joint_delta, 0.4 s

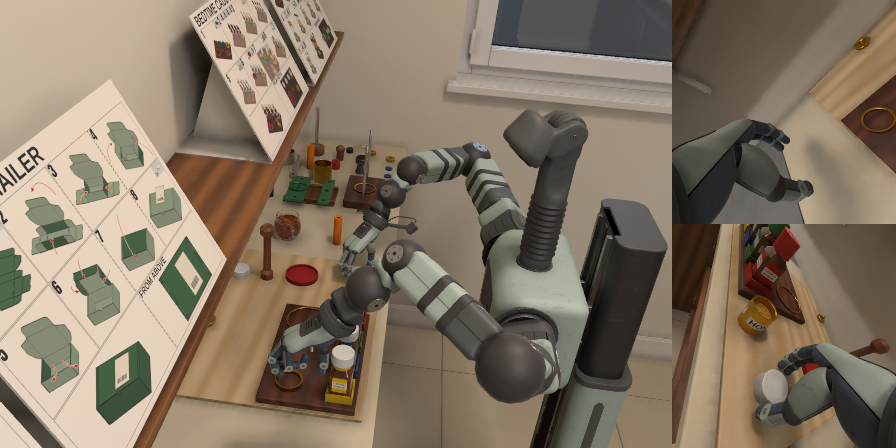R joints 132 77 63 131 58 -10 -75, 403 -234 33, -1 0 -100, 71 71 0, 52, tips 13 6 105, 20 71 105, 5 72 105, -8 34 55. L joints 161 54 52 116 78 -10 -26, 452 299 181, 0 1 -100, -99 -16 0, 54, tips 13 -6 104, 20 -73 105, 5 -72 106, -8 -34 55. Torso joints 533. Base. Camera 321 1165 977, 9 -86 -51, -99 -14 6

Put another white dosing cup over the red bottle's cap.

R493501495502492509496486t500506500i500492500m500492500r500500500 L500500500500500500500501t500500500i500500500m500501500r500500499 B500500500
